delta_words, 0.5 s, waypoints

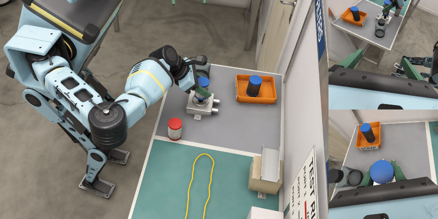R 144 935 857, 71 71 4, 7 -1 -100, 45. L 97 848 1241, 4 64 -76, -100 1 -4, 110. Camera 1028, 0 77 63, 100 0 0

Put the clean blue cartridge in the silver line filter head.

R down 6 close 5 L right 1
